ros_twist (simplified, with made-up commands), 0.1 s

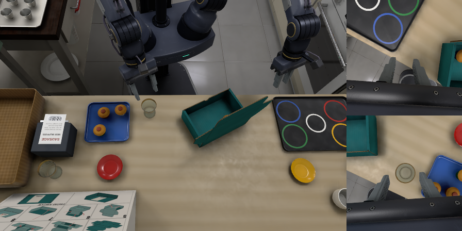R 429 -200 164, 40 9 -91, 21 -98 -1, 59. L 531 290 153, 26 4 -97, 14 -99 0, 34. Base. Camera 834 -274 875, -37 17 -91, 32 94 5

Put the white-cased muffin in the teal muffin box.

right_twist: {linear: {x: -0.068, y: -0.174, z: 0.039}, angular: {x: -0.02, y: -0.03, z: 0.31}}
right_gripper: {position: 0.059}
left_twist: {linear: {x: 0.002, y: -0.007, z: 0.001}, angular: {x: 0.00, y: 0.00, z: 0.00}}
left_gripper: {position: 0.034}
cmd_vel: {linear: {x: 0.000, y: 0.000}, angular: {z: 0.00}}
